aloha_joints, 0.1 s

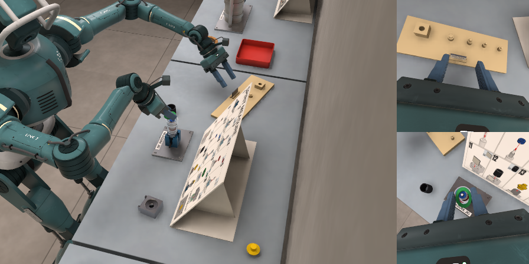R joints 96 17 -89 105 -111 65 50, 469 85 157, 43 42 -80, 69 -72 -1, 31. L joints 89 70 -99 84 -82 38 -10, 602 409 80, 64 -24 -73, -36 -93 -1, 54. Torso joints 360. Base. Camera 818 -903 1092, -18 69 -70, 97 25 1
[1.561, 1.214, -1.726, 1.465, -1.436, 0.657, -0.183, 0.49, 1.673, 0.303, -1.556, 1.841, -1.941, 1.134, 0.878, 0.28, 0.360, 0.000, 0.000, 0.000]

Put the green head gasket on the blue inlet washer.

[1.560, 1.214, -1.726, 1.465, -1.435, 0.656, -0.184, 0.49, 1.667, 0.273, -1.557, 1.813, -1.952, 1.127, 0.880, 0.28, 0.360, 0.000, 0.000, 0.000]
